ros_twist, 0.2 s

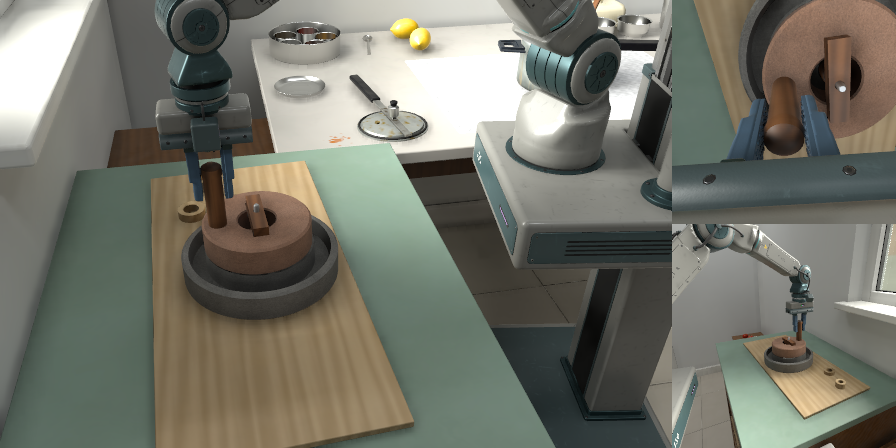R 601 262 155, 0 0 -100, -99 -17 0, 28. Camera 451 1011 602, -1 -83 -56, -100 2 0

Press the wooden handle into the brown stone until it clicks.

twist: {linear: {x: 0.000, y: -0.005, z: 0.036}, angular: {x: 0.00, y: 0.00, z: 0.00}}
gripper: {position: 0.026}
